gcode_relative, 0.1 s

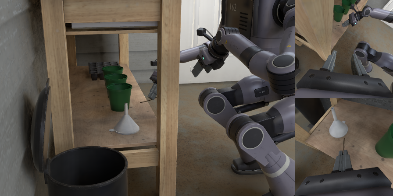R 410 -302 107, 55 37 -75, 59 -80 4, 3. L 290 37 314, 16 -69 -70, -93 -34 13, 47. Camera 716 1249 641, -17 -93 -32, -98 18 0

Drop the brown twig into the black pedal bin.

T1 G91 G1 X-2.5 Y10.3 Z7.6 A-1.0 B-1.0 C3.9 S0.0
